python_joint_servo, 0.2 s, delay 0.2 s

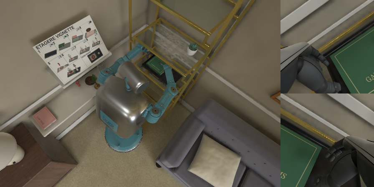R joints 83 1 -77 47 39 -57 68, 713 -12 787, 3 20 -98, 98 -18 0, 53, tips 15 13 124, 21 80 125, 4 81 125. L joints 68 17 -27 50 40 -60 5, 733 233 789, 0 -20 -98, -100 9 -2, 34, tips 15 -13 125, 15 -80 125, 6 -44 75. Torso joints 208. Base. Camera -276 -355 2169, 37 24 -89, 63 -77 5
right.servo_j([1.446, 0.026, -1.340, 0.821, 0.682, -1.003, 1.182])
right.gripper.move(0.053)
right.move_thumb(0.015, 0.013, 0.124)
right.move_index(0.021, 0.080, 0.125)
right.move_middle(0.004, 0.081, 0.125)
left.servo_j([1.180, 0.303, -0.465, 0.865, 0.703, -1.042, 0.085])
left.gripper.move(0.034)
left.move_thumb(0.015, -0.013, 0.125)
left.move_index(0.015, -0.080, 0.125)
left.move_middle(0.006, -0.044, 0.075)
torso.move(0.208)
base.move(0.000, 0.000, 0.000)

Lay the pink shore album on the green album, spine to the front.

right.servo_j([1.412, 0.136, -1.372, 1.054, 0.573, -1.047, 1.306])
left.servo_j([1.139, 0.306, -0.474, 0.964, 0.677, -1.073, 0.142])
left.move_thumb(0.016, -0.013, 0.125)
left.move_index(0.016, -0.080, 0.125)
